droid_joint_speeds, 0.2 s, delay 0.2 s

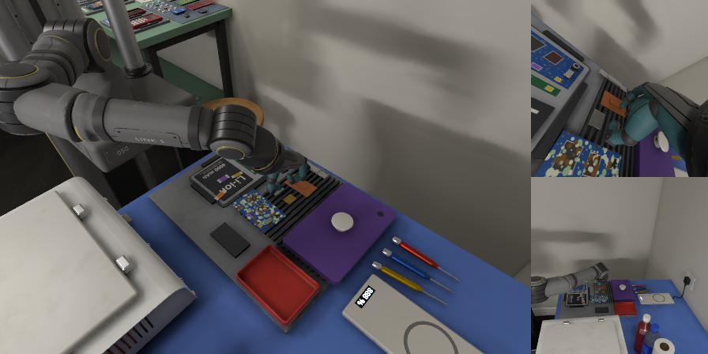R joints 46 83 82 87 -58 53 -42, 544 110 36, 0 0 -100, 31 95 0, 16, tips 14 19 91, 14 60 92, 6 37 62. Torso joints 469. Base. Camera 807 -229 501, -48 51 -71, 75 67 -3

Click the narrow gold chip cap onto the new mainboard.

[-0.08, 0.05, -0.01, -0.15, 0.04, 0.08, -0.18, 0.79, 0.000, 0.000, 0.000, 0.000, 0.000, 0.000, 0.000, 0.000, 0.000, 0.000, 0.000, 0.000, 0.00]
